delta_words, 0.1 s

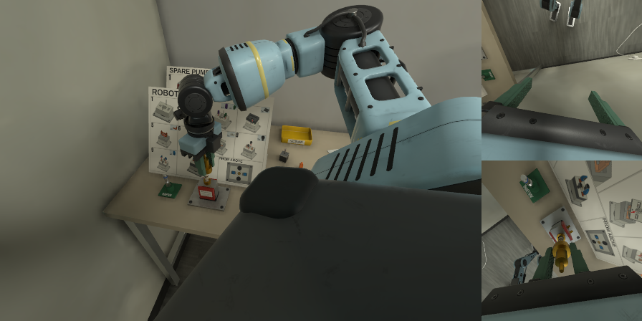R -96 388 399, -1 100 0, 48 0 88, 31. L -316 235 27, 0 100 0, -56 0 -83, 110. Base. Head -56 42. Camera 529, 0 67 74, 100 0 0

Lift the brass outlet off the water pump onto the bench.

R right 26 up 5 near 12 cw 9 close 4 L right 0 B500500500
